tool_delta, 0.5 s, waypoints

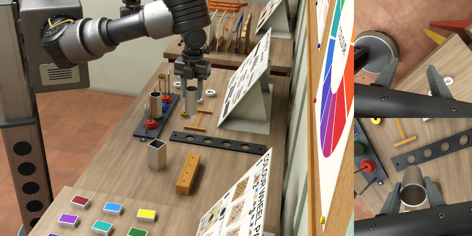R 61 671 1252, 1 100 0, 93 -1 -36, 42. L -181 678 1836, 1 100 0, 96 0 27, 56. Base. Camera 860, 1 52 85, 100 -2 0

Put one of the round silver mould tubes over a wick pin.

R529336464501500502490 L500500500 B500500500
